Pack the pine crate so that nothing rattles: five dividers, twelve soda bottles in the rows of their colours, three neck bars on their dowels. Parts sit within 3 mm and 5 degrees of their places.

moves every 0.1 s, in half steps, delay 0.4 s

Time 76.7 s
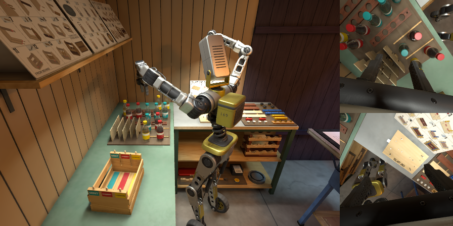C527 R580583637500600500564500577110e639557607 L449629574507598517569507428056e474575498

L446544485503464497500
L446544485501464496500e485534496
L446544485501464496500e484538498
L444544484503462497500e487532501
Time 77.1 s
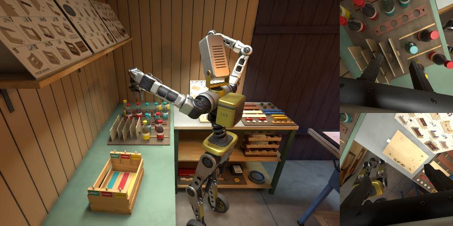C527 R580583637500600500564500577110e639557607 L439638571506598520584506447056e469582496

L446542485503464497500
L448542485503466497500
L452540486501468496500
L462532489501474496500
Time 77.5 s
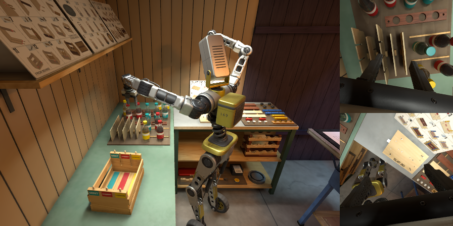C527 R580583637500600500564500577110e639557607 L426648567503597522596503473056e466590496

L473522494502482499500
L486510498502490501500
L496502499
hold
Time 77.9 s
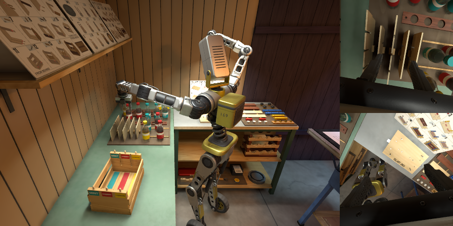C527 R580583637500600500564500577110e639557607 L415657564501597525600500498056e465596498

hold
L502524501500500500468
L506552502
L506574502498502499500
L504586501
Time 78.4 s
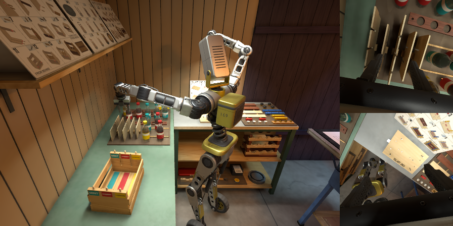C527 R580583637500600500564500577110e639557607 L414658564500597525600500501056e465597499

L502586501
L500578500
L500560500
L500542500
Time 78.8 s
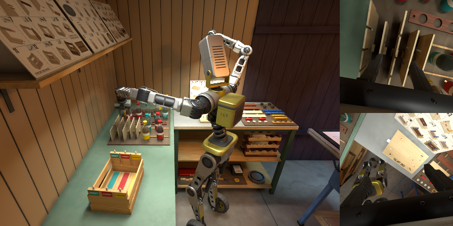C527 R580583637500600500564500577110e639557607 L415673564500597524600500500056e463604499

L500520500
L500506500
hold
hold
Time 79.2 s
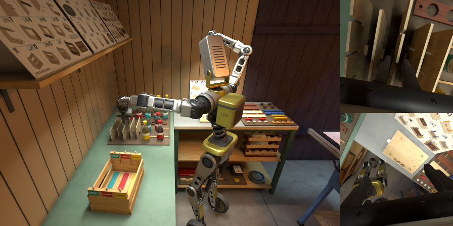C527 R580583637500600500564500577110e639557607 L415685564500597524600500500024e463612501

L500500500500500500476
hold
hold
hold
L500486500
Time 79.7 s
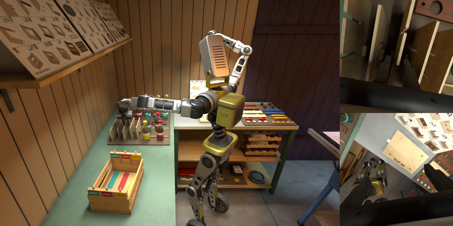C527 R580583637500600500564500577110e639557607 L415687564500597524600500500023e463612501

L500462500e501472496
L500438500
L501420498
L499408487500504500500
